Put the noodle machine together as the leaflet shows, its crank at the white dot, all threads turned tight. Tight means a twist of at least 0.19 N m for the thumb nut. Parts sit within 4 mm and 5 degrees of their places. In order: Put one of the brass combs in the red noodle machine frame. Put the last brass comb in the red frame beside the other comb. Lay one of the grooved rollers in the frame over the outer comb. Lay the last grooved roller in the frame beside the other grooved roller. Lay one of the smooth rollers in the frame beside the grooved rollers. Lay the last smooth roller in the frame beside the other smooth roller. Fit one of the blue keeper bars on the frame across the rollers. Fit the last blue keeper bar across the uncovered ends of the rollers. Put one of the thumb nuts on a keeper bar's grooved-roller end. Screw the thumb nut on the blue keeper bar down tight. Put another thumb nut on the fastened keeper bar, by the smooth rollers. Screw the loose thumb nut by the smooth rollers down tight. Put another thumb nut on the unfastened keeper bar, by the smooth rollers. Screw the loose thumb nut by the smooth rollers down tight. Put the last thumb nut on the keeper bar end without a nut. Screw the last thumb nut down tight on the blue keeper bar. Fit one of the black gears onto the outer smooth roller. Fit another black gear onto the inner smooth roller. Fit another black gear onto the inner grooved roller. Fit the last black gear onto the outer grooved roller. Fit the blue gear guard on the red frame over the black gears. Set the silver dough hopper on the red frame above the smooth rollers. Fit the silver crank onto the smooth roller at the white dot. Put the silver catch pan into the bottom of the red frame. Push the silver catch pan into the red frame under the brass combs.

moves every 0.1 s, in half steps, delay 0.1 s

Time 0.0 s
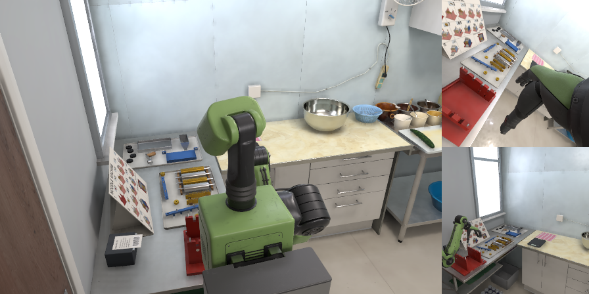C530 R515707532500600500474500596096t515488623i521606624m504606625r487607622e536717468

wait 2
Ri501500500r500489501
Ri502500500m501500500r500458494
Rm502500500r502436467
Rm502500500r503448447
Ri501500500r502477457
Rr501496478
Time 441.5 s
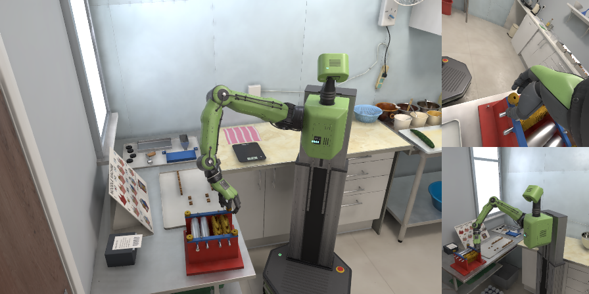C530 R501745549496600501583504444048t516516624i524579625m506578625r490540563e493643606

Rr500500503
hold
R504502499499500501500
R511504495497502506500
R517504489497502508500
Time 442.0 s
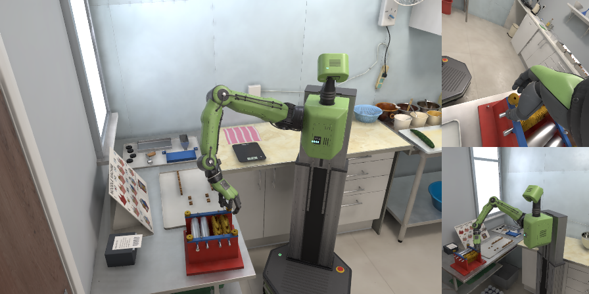C530 R502746549494600500583505444050t515514624i523579626m506579625r490540566e493642606

R522504488498500510500
R516502491500500508500
hold
R501500499
hold
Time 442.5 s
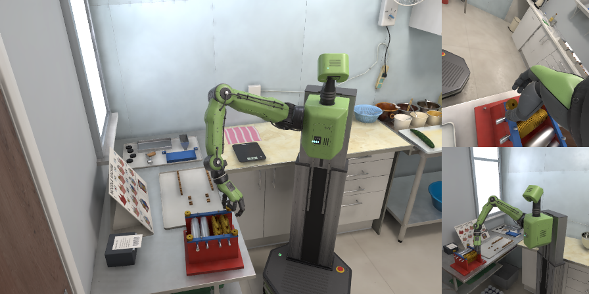C530 R504746547488599499582509444052t515512624i523579626m506579625r490540566e495640603

Rt500503500
hold
Rt500503500
R503500500t500504500
hold
Rt500504500
hold
Rt501505500
R504500499
R513500502499500499500t501506500
R524498505
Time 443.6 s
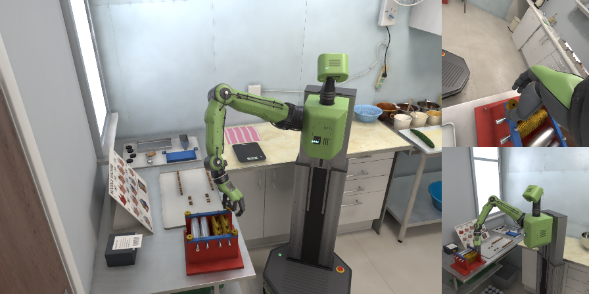C530 R505746547488599499582509444053t514511625i523579626m506579625r490540566e495640604

R531500504499500501500
R534502496501500510500t502511499
R530504485506502519500t501514499
R522506474512502524500t498515499
R508506471508502523500t496512499
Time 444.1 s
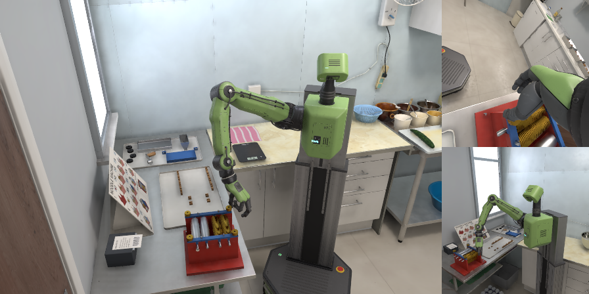C530 R512747546478597503580520443047t520517624i523579626m506579625r490540566e502635595

R495506472501502518500t494506499
R484504482501500510500t498497500
R478500491t499493501
R476498501502498493500t500492501
R474496508502498487500t500491501
